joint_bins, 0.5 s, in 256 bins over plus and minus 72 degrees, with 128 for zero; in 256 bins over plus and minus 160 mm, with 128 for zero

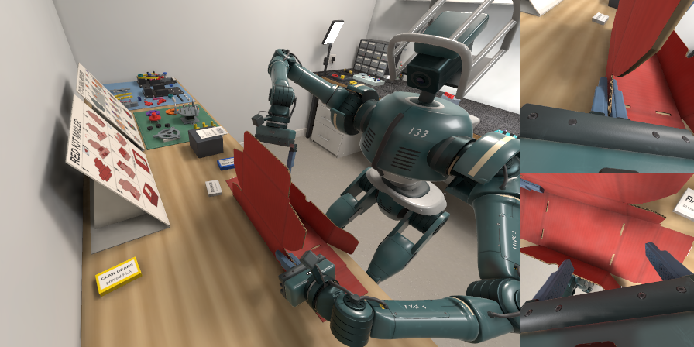R joints 127 50 -116 116 -75 58 34, 455 -142 124, 30 31 -90, 49 -86 -13, 110. L joints 62 37 -60 70 -49 67 -76, 555 85 41, -2 -94 -35, -100 1 1, 2. Torso joints 243. Base. Camera 797 346 535, -43 -68 -59, -86 50 5

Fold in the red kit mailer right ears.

108 176 135 137 147 120 29 255 128 128 128 128 128 128 128 0 128 128 128 128
